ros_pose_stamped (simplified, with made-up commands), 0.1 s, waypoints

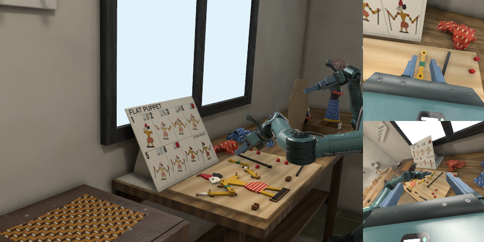R 348 -213 319, 68 67 -29, 55 -73 -40, 110. L 575 74 67, 68 -20 -71, -27 -96 0, 34. Base. Camera 194 1544 514, 39 -89 -22, -91 -41 4
right_pose: {position: {x: 0.3479, y: -0.2134, z: 0.3189}, orientation: {x: -0.790, y: -0.140, z: -0.491, w: 0.340}}
right_gripper: {position: 0.1100}
left_pose: {position: {x: 0.5753, y: 0.0742, z: 0.0673}, orientation: {x: 0.915, y: -0.126, z: 0.380, w: 0.054}}
left_gripper: {position: 0.0338}
base: {forward: 0.0000, left: 0.0000, turn_left: 0.000}

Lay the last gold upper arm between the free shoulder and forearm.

right_pose: {position: {x: 0.3478, y: -0.2131, z: 0.3193}, orientation: {x: -0.789, y: -0.140, z: -0.492, w: 0.340}}
left_pose: {position: {x: 0.5756, y: 0.0708, z: 0.0602}, orientation: {x: 0.915, y: -0.123, z: 0.380, w: 0.055}}
base: {forward: -0.0005, left: 0.0003, turn_left: 0.000}
